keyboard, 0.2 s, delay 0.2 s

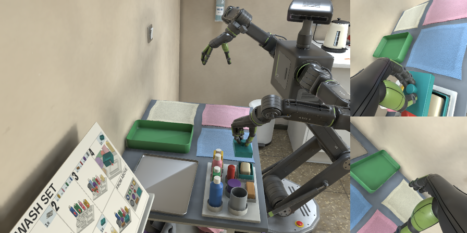R 197 475 1425, 0 100 0, -100 0 -5, 96, tips 15 -12 123, 21 106 124, 4 106 125, -13 107 122, -28 104 102. L 268 660 1033, -1 100 0, 61 1 -79, 14, tips 15 -31 124, 24 -61 126, 7 -60 125, -10 -43 56, -22 -42 51. Base. Camera 818, 0 47 88, 100 -1 0

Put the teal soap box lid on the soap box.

L> d2 f17 s7 x14
